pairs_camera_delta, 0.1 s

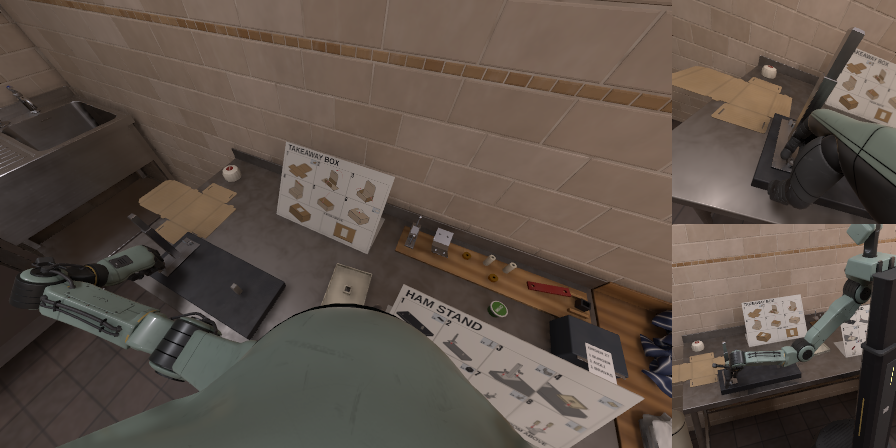R -612 144 732, -22 44 87, 60 -64 48, 24, tips 19 25 149, 20 82 149, 8 52 89, -13 49 80. Base. Head 6 53. Camera 743, 0 -60 -80

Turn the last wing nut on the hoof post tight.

position x=+17 y=-1 z=+2 grip=+3 thumb thumb_x=+0 thumb_y=-1 thumb_z=+0 index index_x=-1 index_y=+7 index_z=+1 middle middle_x=+0 middle_y=+0 middle_z=+0 ring ring_x=+0 ring_y=+0 ring_z=+0 | base forward=+0 left=+0 turn_left=+0.0
